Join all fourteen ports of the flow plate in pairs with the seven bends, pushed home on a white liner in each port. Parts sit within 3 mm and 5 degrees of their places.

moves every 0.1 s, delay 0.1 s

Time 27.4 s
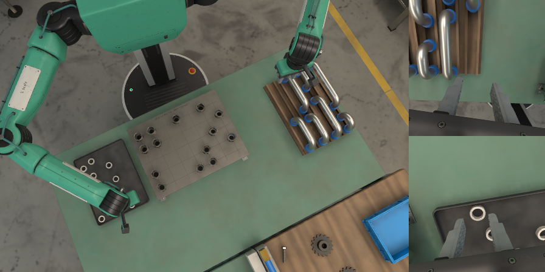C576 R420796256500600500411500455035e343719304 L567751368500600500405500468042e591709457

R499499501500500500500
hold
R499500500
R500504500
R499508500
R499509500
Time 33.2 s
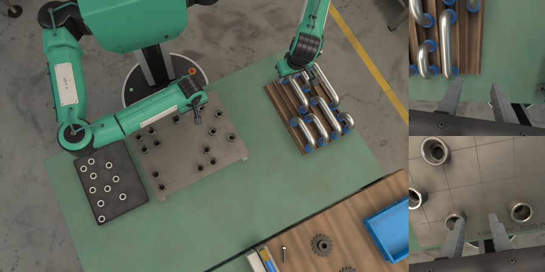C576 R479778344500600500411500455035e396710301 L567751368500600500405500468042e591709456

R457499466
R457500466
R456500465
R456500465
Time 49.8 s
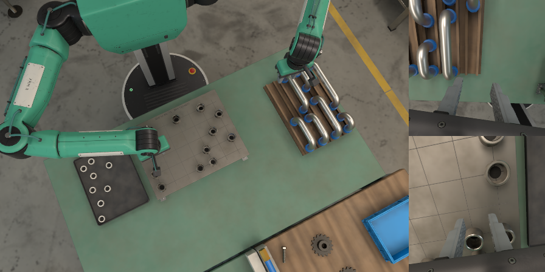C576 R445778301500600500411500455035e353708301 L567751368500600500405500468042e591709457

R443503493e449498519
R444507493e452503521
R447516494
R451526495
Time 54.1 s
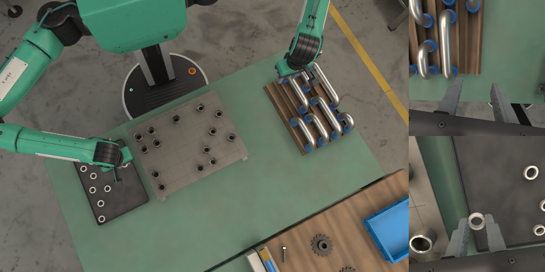C576 R418782293499600500411500455024e328709310 L567751368500600500405500468042e591709457

R552490498e551496481 Le500500498
R554496498
R554499497
R554499497
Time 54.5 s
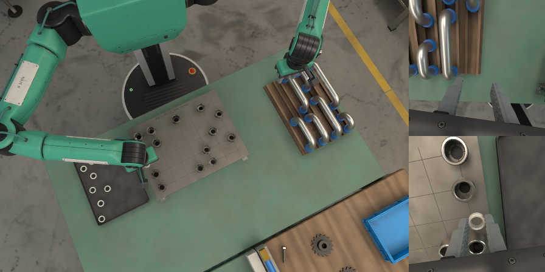C576 R441777292499600500411499455024e350707302 L567751368500600500405500468042e591710457

R553500498
R553499498
R553499497
R552500497e554503503
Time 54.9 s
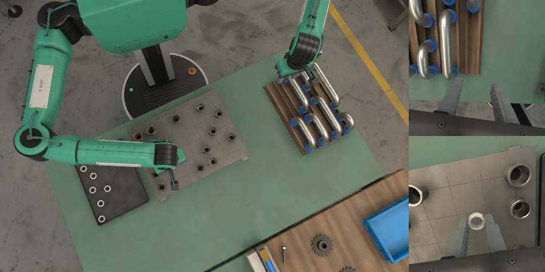C576 R465777291499600501411500455024e374709299 L567751368500600500405500468042e591709457

R548501498e550501506
R536502499e538505506
R522503499e524505505
R508501498e512502502
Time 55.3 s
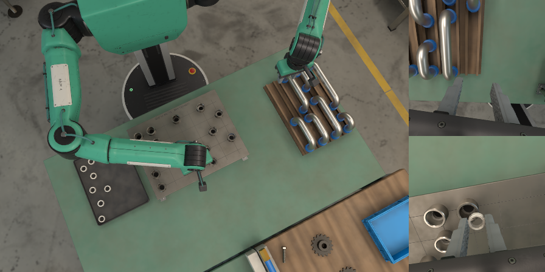C576 R486778290499600501411500455024e394710301 L567751368500600500405500468042e591710457

Le501499498
R498499500
hold
hold
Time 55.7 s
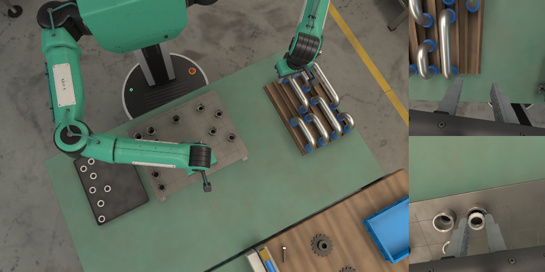C576 R489779290500600500411500455024e397711301 L567751368500600500405500468042e591710457

R499502501
R498506501
R498507501
R498506501
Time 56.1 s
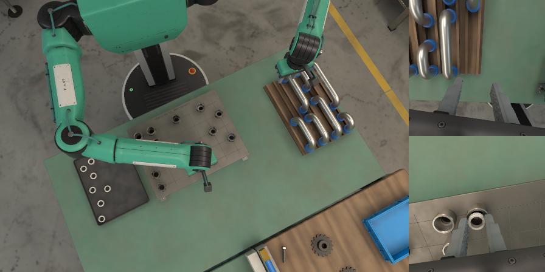C576 R489780290500600500411500455024e397712301 L567751368500600500405500468042e591709457

R498504501
R499502501500500500511
hold
hold
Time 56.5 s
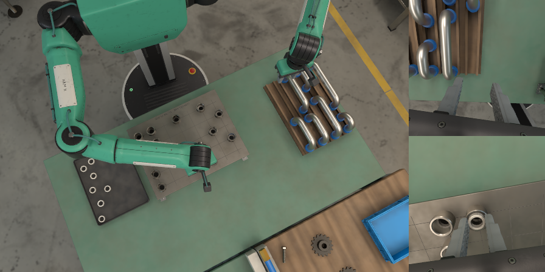C576 R489781290500600500411500455030e397713301 L567751368500600500405500468042e591709457

hold
R498499500
R493495499
R485490498
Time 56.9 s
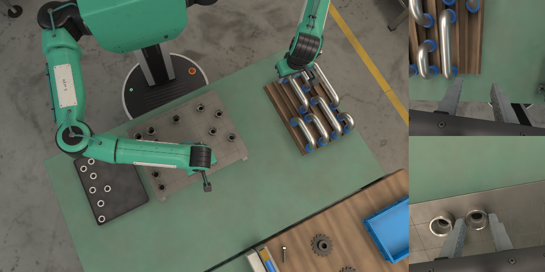C576 R489781290499600500411500455035e397713301 L567751368500600500405500468042e591709457

R470490495
R457494492
R449497491
R447498491e453495498
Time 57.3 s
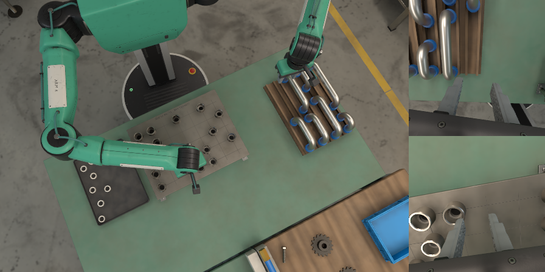C576 R477779287500600500411500455036e385710299 L567751368500600500405500468042e591709457

R447499491500500500500e452494501
R447500491 Le500500498
R447499490
R447499490
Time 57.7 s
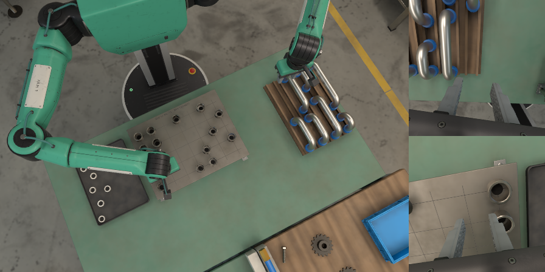C576 R454779283500600500411500455036e363708299 L567751368500600500405500468042e591710457

R447503491
R447504491
R449511491
R451517491
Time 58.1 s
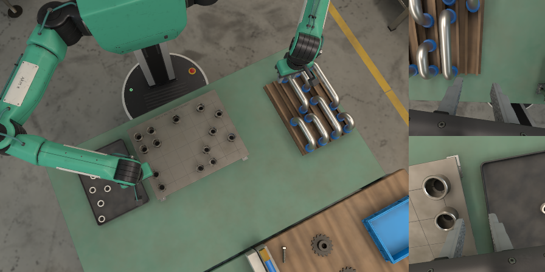C576 R431779278500600500411500455036e343709304 L567751368500600500405500468042e591710457

R452520491
R452521491
R453522492
R457521493
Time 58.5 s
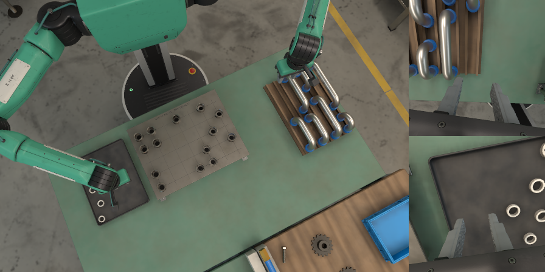C576 R410788273500600500411500455036e327713310 L567751368500600500405500468042e591710457

R468516495e484503510
R480510497
R491504499
hold
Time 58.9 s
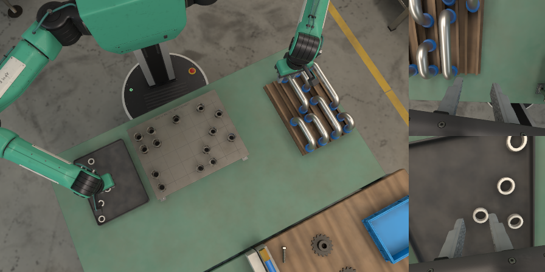C576 R396795270500600500411500455036e318715315 L567750368500600500405500468042e591709457

hold
R499504501
R499508500
R499509500
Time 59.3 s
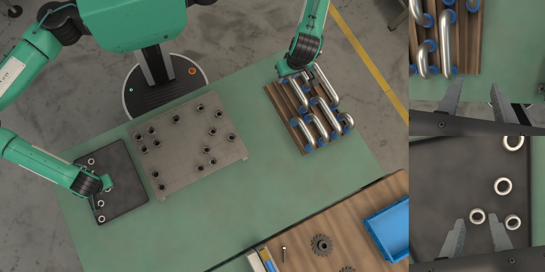C576 R395797270500600500411500455036e318715316 L567751368500600500405500468042e591709457

R499507501
R499504501
hold
R500500500
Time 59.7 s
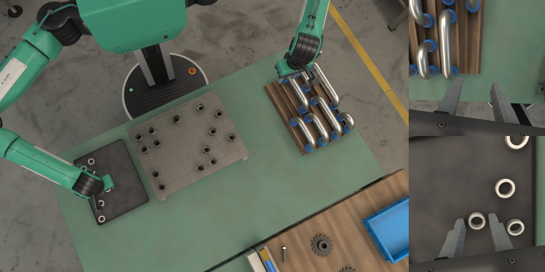C576 R395800270500600500411500455036e318717315 L567751368500600500405500468042e591709457

R500500500500500500484
hold
R499499501
hold
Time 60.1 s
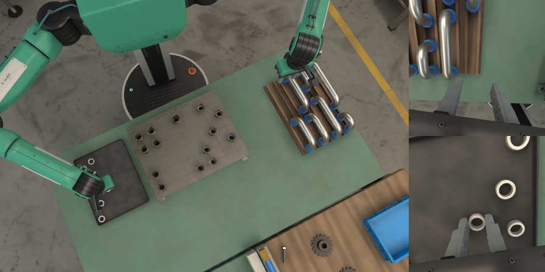C576 R395800270500600500411500455024e319717315 L567751368500600500405500468042e591709457

R499498501
R501491502500500500494
R504483505
R513476514
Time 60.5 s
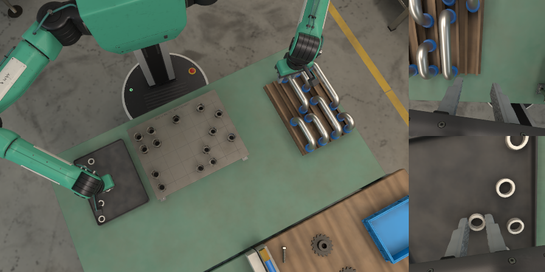C576 R396798271500600500411500455024e319716315 L567751368500600500405500468042e591709457

R523473524
R531474532
R535477536e516490490 Le500499498
R537479537e520489488
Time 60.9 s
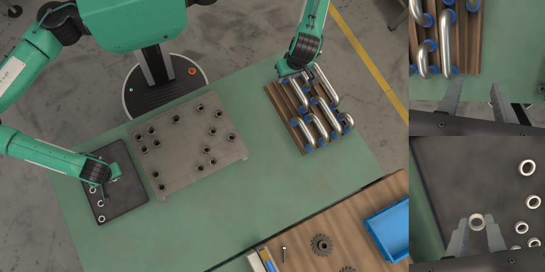C576 R407787282500600499411499455024e320713314 L567751368500600500405500468042e591709457

R537479536
R537480537
R537483538
R537490539
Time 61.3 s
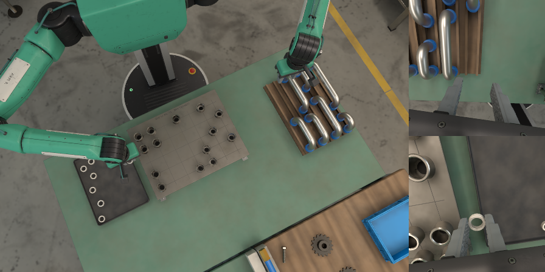C576 R423778298499600500411499455024e330709309 L567751368500600500405500468042e591710457

R539496539e538496485
R539499540
R539499540
R539500539500500499500
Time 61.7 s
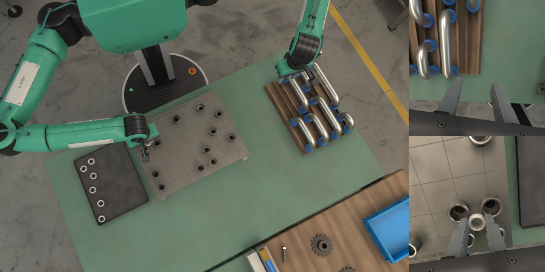C576 R440777315499600500411499455024e347707302 L567751368500600500405500468042e591710456

R539500539
R538500539
R535500536
R526503527
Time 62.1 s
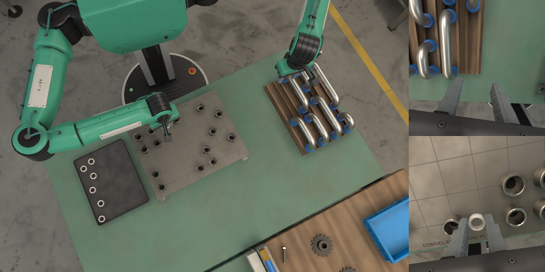C576 R458777332499600500411500455024e370708299 L567751368500600500405500468042e591710456

R516504518
R506502508
R500500502
hold
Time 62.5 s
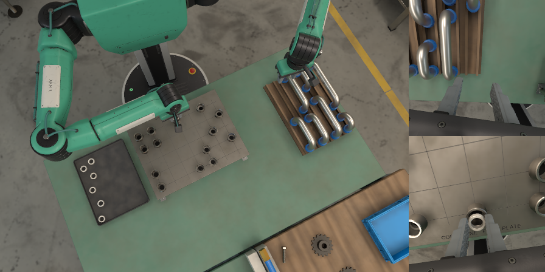C576 R464778339500600500411500455024e381710299 L567751368500600500405500468042e591710456

hold
R500502501
R500504501
R499505500
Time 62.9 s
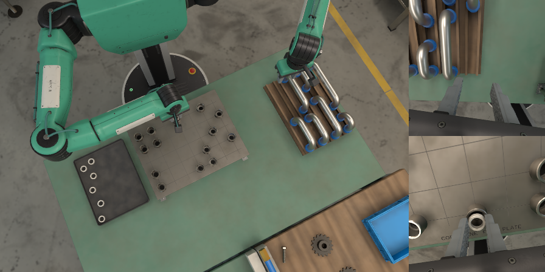C576 R464779339500600500411500455024e381710299 L567751368500600500405500468042e591710456

R498505500e501499500
R498504501e501499500
R499501501499500500511
hold
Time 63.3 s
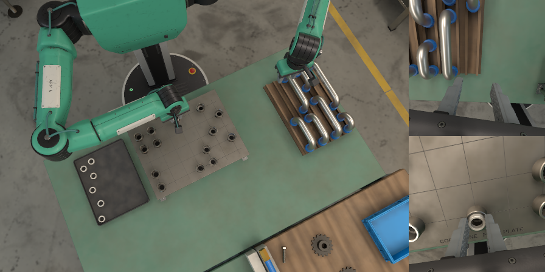C576 R464781339500600500411500455026e382710299 L567751368500600500405500468042e591709457

hold
hold
R498498500
R494493498
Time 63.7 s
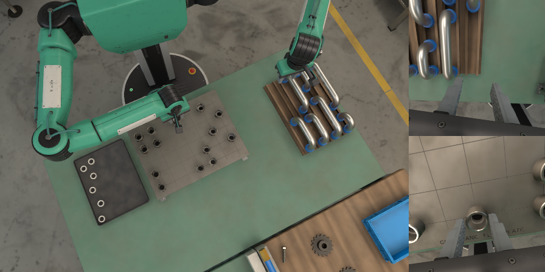C576 R464781339500600500411500455035e382710299 L567751368500600500405500468042e591709457

R488488494
R475489485
R462493477
R454497472
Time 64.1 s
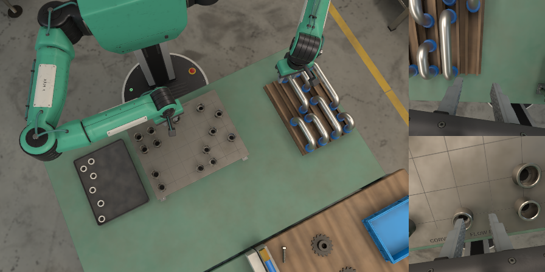C576 R457778334500600500411500455035e375708299 L567751368500600500405500468042e591709456

R452499471
R452499470
R452499471e446498515
R452500471e446497518
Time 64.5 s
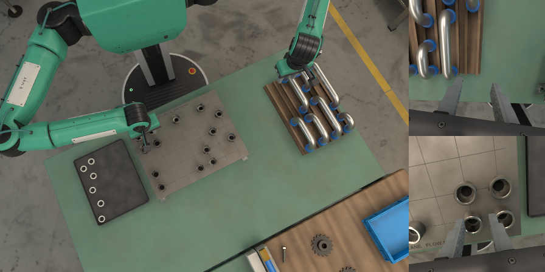C576 R436777320500600500411500455035e349708302 L567751368500600500405500468042e591709457

R451500470e449500521
R452504470e453504522
R453510471e459505522
R454515472e464506522
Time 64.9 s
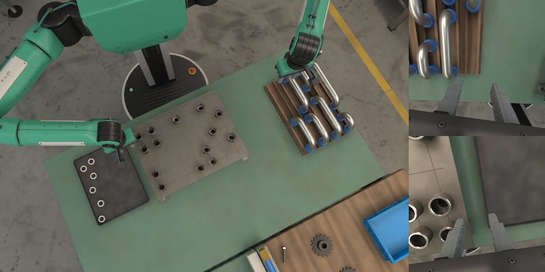C576 R416779307500600500411500455035e326708311 L567751368500600500405500468042e591710457

R455518473500500500500e468508522
R455520473e472509521
R455520472e476508520
R457520473e481506517
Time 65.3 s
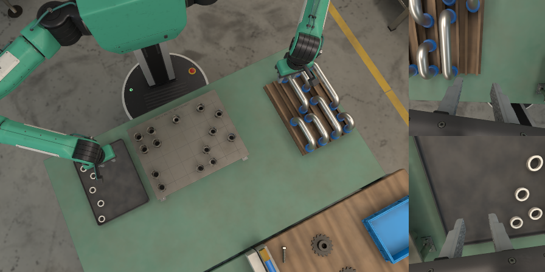C576 R396787294500600500411500455035e311711321 L567750368500600500405500468042e591709457

R460519476
R470515482500500500500
R481511489
R491506495
